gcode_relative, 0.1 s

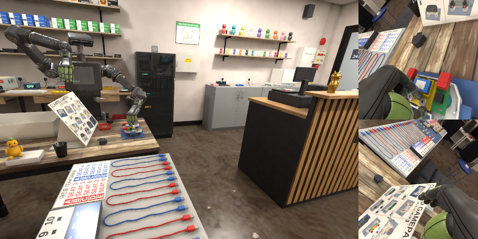R 424 -44 1107, 0 0 -100, 100 0 0, 96, tips 15 -12 123, 21 106 124, 4 106 125, -13 107 122, -28 104 102. L 566 311 805, 0 1 -100, -70 72 1, 3, tips 13 -34 123, 16 -61 124, 7 -43 66, -10 -41 58, -21 -40 53. Base. Camera 1747 138 1244, -86 40 -32, 41 91 4

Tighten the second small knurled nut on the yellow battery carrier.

T1 G91 G1 X0.5 Y0.0 Z-0.2
T2 G91 G1 X0.0 Y1.3 Z-0.2 A0.1 B-0.2 C10.0 S3.3
